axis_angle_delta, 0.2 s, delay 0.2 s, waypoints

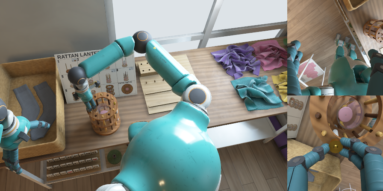R 448 -10 221, 0 0 -100, -99 16 0, 17, tips 0 -18 145, 12 17 146, -12 15 146. L 327 273 496, 0 -1 -100, 27 -96 1, 126, tips 0 75 145, 12 -74 147, -12 -74 147. Base. Camera -57 245 1162, 30 -42 -85, -78 -63 4

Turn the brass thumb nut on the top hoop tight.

right position: 0.1 -0.2 0.0; rotation: 0.00 0.00 -1.00 49.0; gripper: 0.3; thumb: 0.0 2.4 -1.2; index: 0.0 -1.9 -0.8; middle: 0.0 -1.6 -0.7
left position: -0.1 0.0 0.0
base: 0.0 0.0 0.0
